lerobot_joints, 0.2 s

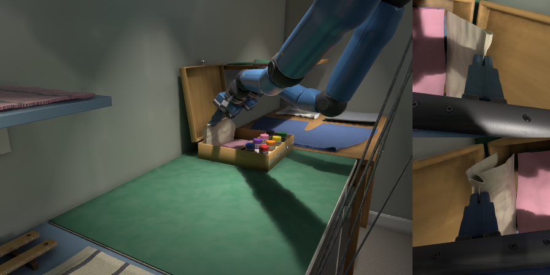R joints 22 18 90 14 -73 -112, 647 -387 133, 62 0 -79, -79 -1 -62, 2. L joints -46 49 37 -31 -61 -35, 646 -223 133, 62 1 -78, 78 0 62, 2. Torso joints 671. Base. Camera 19 847 426, 51 -82 -27, -85 -52 -1
{"right_j1.pos": 21.8, "right_j2.pos": 18.5, "right_j3.pos": 90.1, "right_j4.pos": 14.1, "right_j5.pos": -73.1, "right_j6.pos": -112.1, "right_grip.pos": 2, "left_j1.pos": -45.8, "left_j2.pos": 49.4, "left_j3.pos": 36.6, "left_j4.pos": -30.9, "left_j5.pos": -61.3, "left_j6.pos": -34.7, "left_grip.pos": 2, "t1.pos": 671.3, "forward.pos": 0.0, "left.pos": 0.0, "turn_left.pos": 0.0}

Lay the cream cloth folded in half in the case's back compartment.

{"right_j1.pos": 21.9, "right_j2.pos": 17.8, "right_j3.pos": 90.4, "right_j4.pos": 13.3, "right_j5.pos": -74.6, "right_j6.pos": -111.8, "right_grip.pos": 0, "left_j1.pos": -45.9, "left_j2.pos": 49.1, "left_j3.pos": 36.6, "left_j4.pos": -29.0, "left_j5.pos": -62.4, "left_j6.pos": -35.4, "left_grip.pos": 0, "t1.pos": 671.3, "forward.pos": 0.1, "left.pos": 0.2, "turn_left.pos": 0.0}
